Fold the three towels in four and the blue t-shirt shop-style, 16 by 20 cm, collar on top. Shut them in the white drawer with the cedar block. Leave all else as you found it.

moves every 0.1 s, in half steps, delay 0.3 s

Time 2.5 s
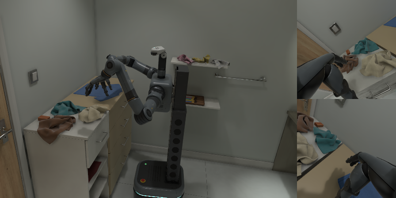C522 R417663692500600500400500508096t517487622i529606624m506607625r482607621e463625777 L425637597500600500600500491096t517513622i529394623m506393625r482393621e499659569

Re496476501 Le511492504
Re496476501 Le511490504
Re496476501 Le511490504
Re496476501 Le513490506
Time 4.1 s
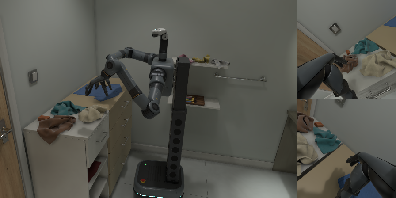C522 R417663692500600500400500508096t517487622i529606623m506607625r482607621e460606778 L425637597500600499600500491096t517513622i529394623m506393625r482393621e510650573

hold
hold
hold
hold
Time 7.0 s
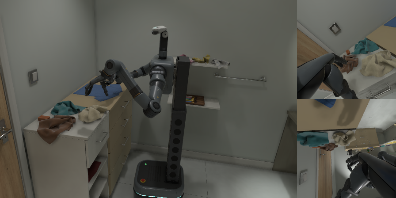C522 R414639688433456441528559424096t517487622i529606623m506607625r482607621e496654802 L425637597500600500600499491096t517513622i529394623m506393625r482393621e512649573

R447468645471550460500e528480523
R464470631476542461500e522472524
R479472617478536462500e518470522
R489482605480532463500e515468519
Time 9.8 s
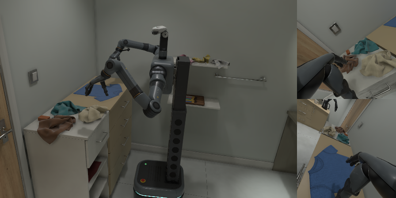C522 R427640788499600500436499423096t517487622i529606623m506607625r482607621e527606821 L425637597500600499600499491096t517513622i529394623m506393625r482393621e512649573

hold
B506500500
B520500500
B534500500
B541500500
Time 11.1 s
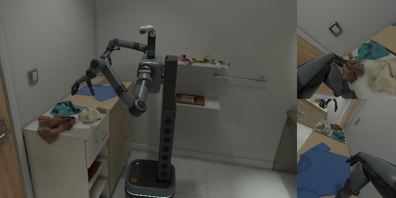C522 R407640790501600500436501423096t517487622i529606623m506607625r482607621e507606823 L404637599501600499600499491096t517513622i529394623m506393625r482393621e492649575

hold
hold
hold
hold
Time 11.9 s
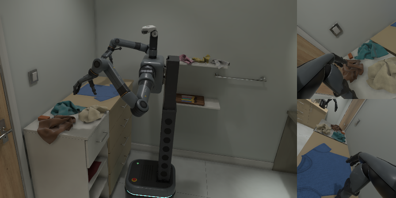C522 R408639789500600500436500423096t517487622i529606623m506607625r482607621e508606823 L406637599500600499600500491096t517513622i529394623m506393625r482393621e492649575

R484504504501494502500t500512500i499489500m500488500r501488500 L471502581500532500500t500489500i499511500m500512500r501512500
R480506502501494502500t500512500i499488500m500488500r501488500 L469504589502534501500t500489500i499512500m500512500r501512500
R479506502501492502500t500511500i499489500m500488500r501489500 L472508592502536501500t500489500i499511500m500511500r501511500
R479508502501492502500t500504500i500495500m500495500r500495500 L476508591502536501500t500496500i500504500m500505500r500505500
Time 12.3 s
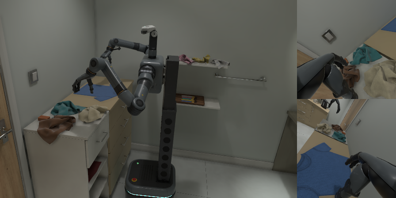C522 R406640790499600501439500421080t517498624i528594625m506595625r483595621e505607823 L401637610501600499597499475080t517502624i528406625m506405625r483405621e486646575

R478508504501494502500t500503500i500497500m500496500r500497500 L482506591501536502500t500497500i500503500m500504500r500503500
R478508504501494502500t500503500 L486508592501536502500t500497500
R479508502501494502500t500499500m500499500 L492508594502536501500
R477508501503492505500t500508499i500494499m500497499r500499500 L496508593502536501500i500502500m500501500r500501500
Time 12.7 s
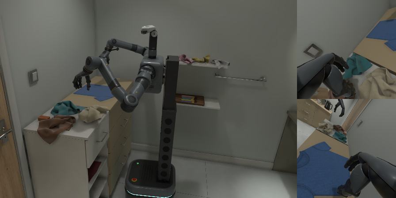C522 R401642790498600502443500418055t517510624i527581625m506582625r484582621e499612823 L394639629501600499587499451055t517490624i527419625m506418625r484418621e475642576

R476510503503492503500t500502500i500499500m500499500 L501510592502536501500t500489499i499507499m500504499
R476510503501494502500t500508500i500497500m500498500 L507510592502536501500t500499500i500500499m500501500
R475510501501492504500t500498500i500503500m500501500 L513510594502534501500i500498500m500499500
R472512502503492505500i500502500m500501500 L519512594502532501500
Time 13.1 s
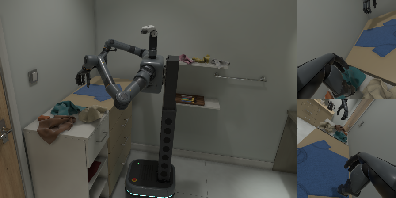C522 R396643791495600503448500415051t517512624i526579625m506580624r484581621e494617822 L392641649500600499571499429051t517487624i527420625m506420625r484419621e464640581

R470514501503492505500 L521514594502530501500
R470514501503492505500 L523514595502528501500
R468516503501492504500 L525516596502528501500
R466518502501492502500 L527516596502530501500
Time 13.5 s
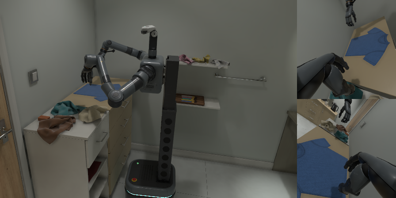C522 R390646791493600504453500412048t517515624i526579624m506579624r484580621e487621820 L395643670500600499550499414049t517486624i527420625m506420624r484420621e453641589

R466518500503490505500 L527518596500530500500
R468518501503490505500 L527520594500528500500
R470520501503492505500 L530520593502528501500
R473520500503492505500 L532520592502528501500
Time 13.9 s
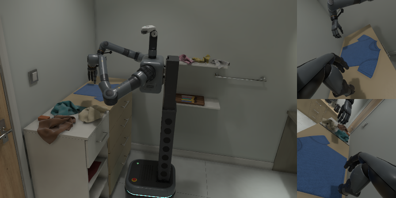C522 R384649792490599504458499409050t517514623i527580625m506580624r484580621e480624817 L399646688500600500533500405050t517486624i527420625m506420624r484420621e443643600

R475520499501492504500 L535522590502524501500
R477520499501494504500 L536522588502516501500
R477520499501496504500 L542522586502512501500
R479520500499496504500 L549524584500510500500
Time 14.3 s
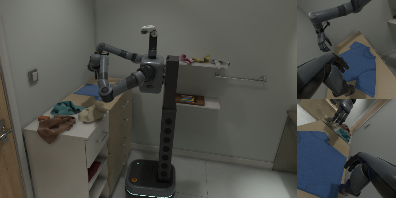C522 R376654792486599505465500406050t517514623i527580625m506580624r484580621e474627814 L406651712500600499508499400050t517486624i527420625m506420624r484420621e436644614

R482520499499494504500 L554526584500510500500
R482522499499494504500e484500491 L556526582502510501500
R480524498499494502500e485502487 L557528578502510501500
R482526499501496504500 L556532578502510501500
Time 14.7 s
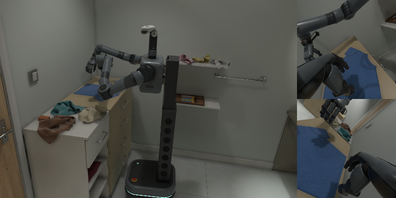C522 R371659791483599504469499405050t517514623i527580625m506580624r484580621e469629811 L415657731501600499497499400050t517486624i527420625m506420624r484420621e432645628

R482528497501496504500 L554536575502512501500
R482534499499496502500 L551538572502510501500e504498556
R482540499499494502500 L543544570502508501500e500488548
R484548497499494502500 L534552565504508499500
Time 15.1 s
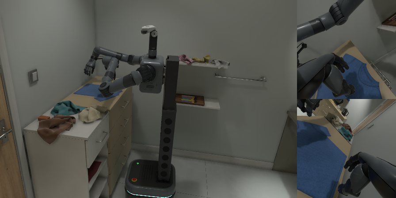C522 R367664791481598503473498404050t517514623i527580625m506580624r484580621e466630808 L428663749500600499490500401050t517486624i527420625m506420624r484420621e431646642

R486554498498496501500 L527556554504506499500
R488554498498496501500 L522554544504504499500
R490546499 L515544532504502499500
R494532498 L510532522504502499500
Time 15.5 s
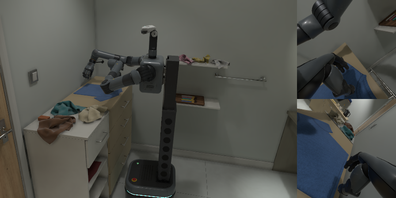C522 R363673791479598501477497403050t517514623i527580625m506580624r484580621e462633805 L437673764501600500482500402050t517486624i527420625m506420624r484420621e432645654

R496516499 L505518510
R500504500 L501506502502500501500
hold
hold
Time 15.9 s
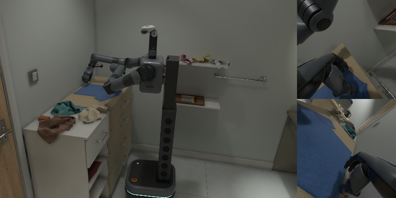C522 R361683790479598499479495402050t517514623i527580625m506580624r484580621e459636801 L441683772501600503480503402050t517486624i527420625m506420624r484420621e435649660

R500506500 L498506499
R499514502500498500500 L496514501
R498518501501498498500 L496516501498500501500
R498516499 L496516501
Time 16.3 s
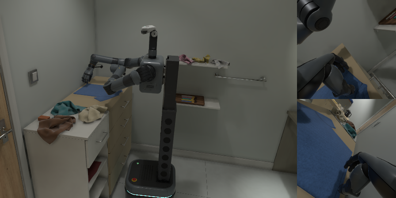C522 R360684790479598500479495402050t517514623i527580625m506580624r484580621e459636801 L441684773501600503479503402050t517486624i527420625m506420624r484420621e436649660

R498516499 L496516501
R499516502501500498500 L496514501
L498508499
hold
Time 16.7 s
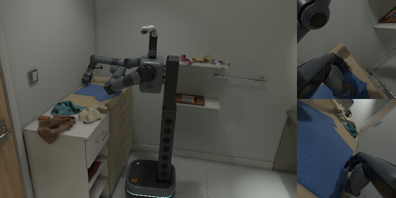C522 R360687790480598500480496402050t517514623i527580625m506580624r484580621e458637799 L440687773500600502479502402050t517486624i527420625m506420624r484420621e436650660

hold
hold
L502500501
R500502500 L500502500
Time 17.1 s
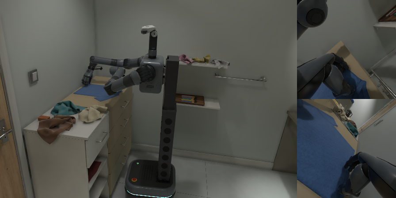C522 R360689791481598500480496402050t517514623i527580625m506580624r484580621e457637798 L440689773500600502479502402050t517486624i527420625m506420624r484420621e437650660

R500506500 L500506500
R498506499 L500506500
R498506499 L500506500
R500506500 L500506500
R500506500 L500506500
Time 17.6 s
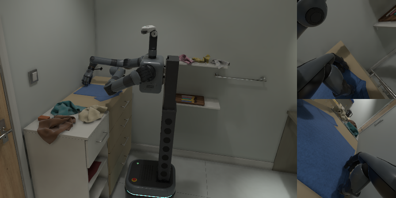C522 R360690791481598500480496402050t517514623i527580625m506580624r484580621e457637798 L440690773500600502479502402050t517486624i527420625m506420624r484420621e437650660

R500506500 L500506500
R498504499 L501506498
R500504500 L501504498
R500502500
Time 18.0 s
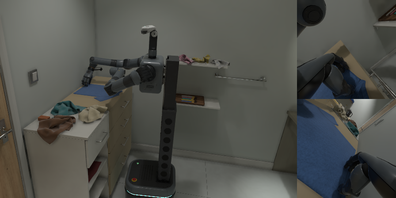C522 R360691791481598500480496402050t517514623i527580625m506580624r484580621e456638797 L440691773500600502479502402050t517486624i527420625m506420624r484420621e437651660

hold
Lt500501500
hold
R498504499502500501500 L500504500498498501500
R498506499506502500500 L500506500496498501500
R500506500507502498500t499500500 L500506500494500500500
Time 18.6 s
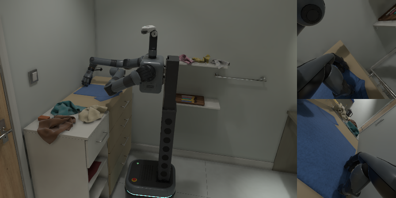C522 R360692791481598500480496402050t517514623i527580625m506580624r484580621e456638797 L440691773500600502479502402050t517486624i527420625m506420624r484420621e437651660

R500506500 L500506500
R498508501502500499500 L499508502498500501500
hold
hold
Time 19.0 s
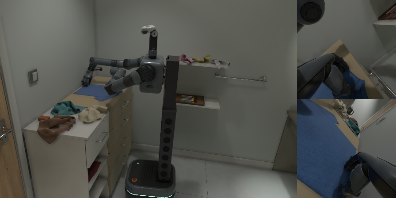C522 R360692791481598503479499402050t517513623i527580625m506580624r484580621e456638797 L440692773500600500480500402050t516486624i527420625m506420624r484420621e437650662

Rt501500500
R499510502 L498508499m500499501
hold
Ri500501501
hold
Lt501500499m500499501
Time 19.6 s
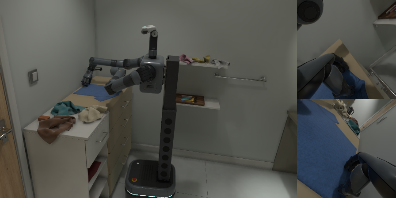C522 R360692790481598504479500402050t517513623i527579624m506580624r484580621e456638797 L440692773499600499480499402050t516487624i527420625m506420624r484420621e437650662

Lm500499502
Ri500502500 Lt501500500
hold
Rt500503500i500497500m500497500r500497500 Lt500497501i500503500m500502501r500503500
R499510502500500500500t500505500i500495500m500495500r500495500 L498510499499500498500t500495500i500505500m500505500r500505500
R499510502498500499500r500495500 L499508498501500498500t500495500m500505500
R499510504498500499500t500504500i500495500m500495500r500495500 Lt500495500i500505500m500505500r500505500
Rt500504500i499495500m500495500r500495500 L498508499i500505500m500505500r500505500
Rt500504500i499494500r500495500 L498510501t500496500i500505500m500505500r500505500
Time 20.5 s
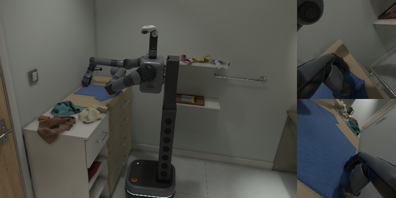C522 R360692790481598504479500402048t517514623i526579625m506578624r485579621e456638797 L440692773499600499480499402048t517486624i526422625m506421625r485421621e437650662

R499510504t500504500i499494500m500495500r500495500 Lt500495500i500505500m500505500r500505500
Rt500504500i499494499m500495500r500495500 L498508501i500505500m500504500r500505500
Rt500504500i499493499r500495500 Lt500495500i500505500m500504500r500505500
R499512504t500504500m500495500r500495500 Lt501494500i500505500m500504500r500505500
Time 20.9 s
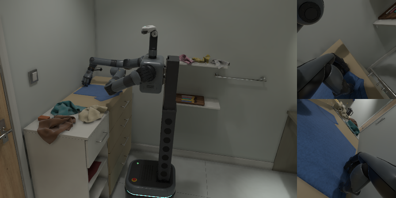C522 R359692790481598502479498402038t517519623i526576625m506572624r485572621e456638797 L440692773499600500480500402038t517483624i526428625m506428624r485428621e437650662

Rt500504500m500495500r500495500 Li500505500m500504500r500505500
Rt500505500i500496500m500495500r500495500 Lt501494500i500505500m500504501r500505500
Rt501505500m500495500r500494500 Lt500493500i500505500m500504501r500505500
Rt501505500i500496500m500495500r500494500 Lt500493500i500505500m500505500r500505500
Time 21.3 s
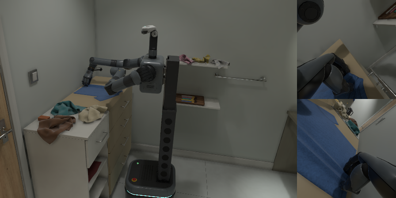C522 R359692790480598502479498402028t516523624i526569624m506566624r486565621e456638797 L440692773499600499480499402029t516480624i525435625m506434624r486434621e437650662

Rt501505500i500496500m500495500r501494500 Lt500493500i499505500m500505500r500505500
Rt500505500i500496500m500495500r501494500 Lt501493500i499505500m500505500r500506500
Rt500505500i500496500m500495500r501494500 Lt501492499i499506500m500505500r500506500
Rt500506500i500496500m500495500r501494500 Lt501492499i499506500m500505500r501506500
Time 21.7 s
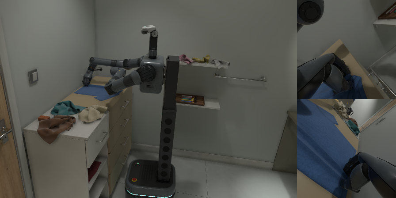C522 R360692790480598502479498402020t516527624i525566624m506560625r486560621e456638797 L440692773499600499480499402020t516475624i525440625m506438625r486440621e437650662

Rt501506500i500496500m500494500r500494499 L499508502t501492499i499506499m500505500r501506500
Rt501506500i500495500m500494500 Lt501496500i499506499m500505500r500505500
Rt501506500i500495500m500494499 Lt501498500m500505500
Rt500507500i500495500 Lt501495499i500502499m500501499
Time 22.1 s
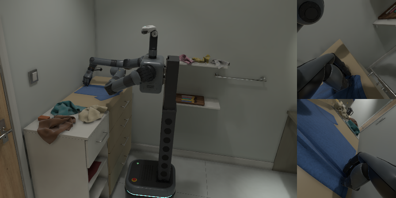C522 R360692790480598502479498402009t516532624i525562625m506554625r487551621e456638797 L440692773499600499480499402006t516469624i524447625m506445625r487447621e437650662

Rt500503499i499494500 Lt503480494i499510496m500505497
R499512504i499493500m500497499 Lt505465486i499518492m500509495
Ri499492499 Lt507456478i498523488m500513493
Rt501505499
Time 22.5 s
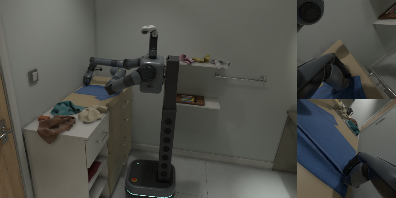C522 R360692790480598502479498402002t516536625i524558625m506551626r487547621e456638797 L440691773499600500480500402003t516469625i524450625m506449625r487452622e437650662

Rt502520493i499489495m500493496 Lt507457478
Rt504534485i499483491m500489494
Rt507543477i498477487m500486491
Ri498477488m500486492 Li498525487
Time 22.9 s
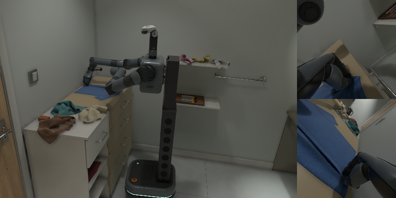C522 R359692790480598502479498402000t516535624i524553626m506550626r487547621e456638797 L440692773499600500480500402001t516467624i524450625m506448625r487452622e437650662

hold
hold
R498506501t506540478 L498504499
R498498499 L498496499
R498486499 L498484499
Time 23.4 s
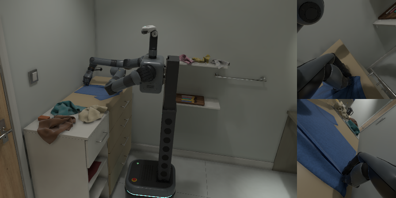C522 R360692790480598502479498402000t517538624i524553625m506550626r487547621e456638797 L440692773499600500480500402001t516466624i524450625m506448625r487452622e437650662

R499474498 L499472496
R498462493t505536481i498478489m500487492 L500464494
R500458492t504529487i499482492m500489494 L500460494501500498500
R500460492t503522491i499486494m500492495 L500458494
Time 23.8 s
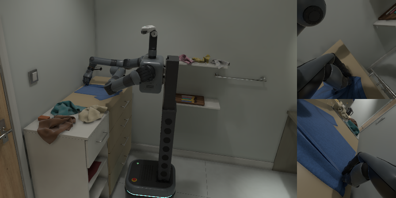C522 R359691791481598502479498402000t517539624i524554625m506550626r487547621e456638797 L440690773499600500480499402001t516466624i524450625m506448625r487452622e437650661

R498462493500498500500t502520492i499487495m500492496 L500460494
R497462495 L499464496
R499466496 L499468496
R501474496 L501474496
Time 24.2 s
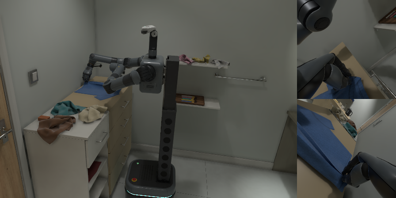C522 R359681789481598503479499402000t517539624i524554625m506550625r487547621e457635799 L439680771500600500480500402001t516466624i524450625m506448625r487452622e435647661

R499482496 L501482498
R499490498 L500490500
L500496500
hold
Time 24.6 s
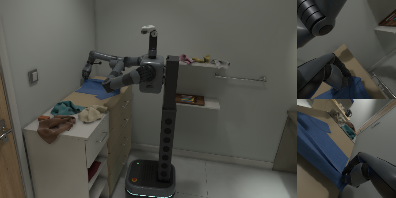C522 R359674788481598503480499402000t517539624i524554625m506550626r487547621e456633800 L439674771500600500480500402001t516466624i524450625m506448625r487452622e434645660

hold
hold
R501488496501500502500 L501490496
R500476492 L500476494
R501462490 L499464491
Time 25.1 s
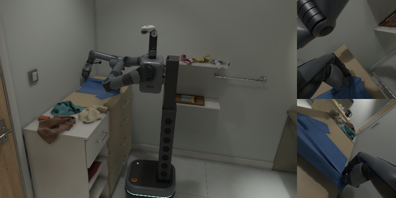C522 R359674788481598502480499402000t517539624i524554625m506550626r487547621e456633799 L439673771500600500480500402001t516466624i524450625m506448625r487452622e433644661

R500452487499500502500 L500454487
R498446485499500504500 L500448487e480458490
R499444483501498504500 L500444485e475444486
R500442481 L498442485e476438484
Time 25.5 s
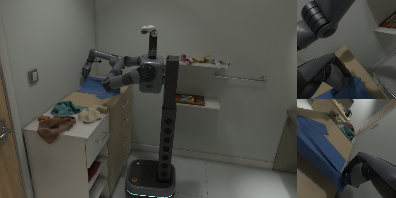C522 R359670787480598503480499402000t517539624i524554625m506550626r487547621e457631800 L439670770500600500480500402001t516466624i524450625m506448625r487452622e432643660

R500442481501500502500 L498442485e481446486
R498442480501500504500 L499442483e489464488
R498442480 L499444483e493474489
R500444481499498502500 L499444483500498500500
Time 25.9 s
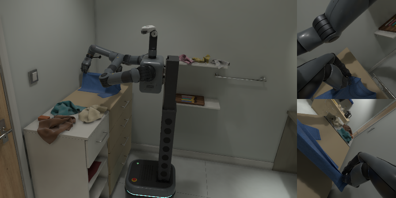C522 R358657783477597503481499402000t517539624i524554625m506550626r487547621e456628801 L439657767500600500480500402001t516466624i524450625m506448625r487452622e428632657

R500444481499498504500 L499442483
R498444479e494472498 L497442482m500514493
R498442479501500504500e494472498 L497444482
R498442479501500504500 L497444482
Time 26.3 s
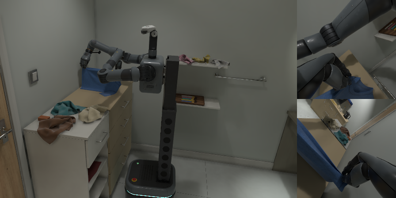C522 R358644779475597503481499402000t517539624i524554625m506550626r487547621e455623801 L438644763500600500481500402001t516466624i524450625m506448625r487452622e426625655

R498444479499500504500 L498444480
R496444478499498504500 L498444480500498500500
R497444476 L498444480
R498444474501500504500 L498444479
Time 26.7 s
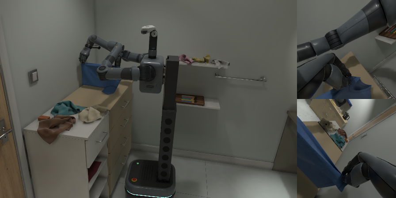C522 R357632774472596503481498402000t517539624i524554625m506550626r487547621e453618800 L438632759500600500481500402001t516466624i524450625m506448626r487452622e425619654

R497446476501500504500 L498446479
R498450479499500504500 L498450480
R498458480 L498456485
R498468485499498502500 L500468487498498499500
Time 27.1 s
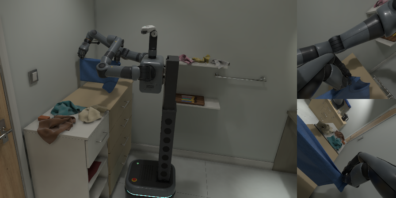C522 R356619769469595503482497402000t517539624i524554625m506550626r487547621e451613797 L437619755500600500482500402001t516466624i524450625m506448626r487452622e424614653

R499478489 L499478491
L499490496
hold
hold
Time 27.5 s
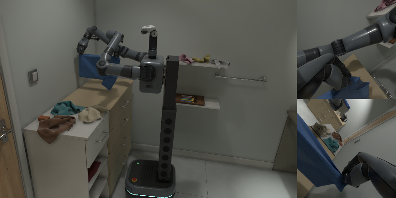C522 R356610765468595502483496402000t517539624i524554625m506550626r487547621e448608794 L436610751500600500483500402001t516466624i524450625m506448626r487452622e424609653

R500498500
R500498500
hold
hold
